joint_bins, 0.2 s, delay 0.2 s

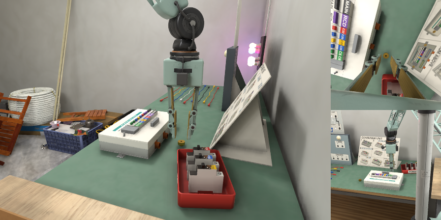R joints -37 57 81 0 43 116, 766 548 911, -1 0 -100, 98 19 -1, 38. Torso joints 223. Base. Camera 937 -92 1202, -32 89 -31, 94 34 0

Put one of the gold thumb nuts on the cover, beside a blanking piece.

128 128 128 128 128 128 55 128 128 128 128
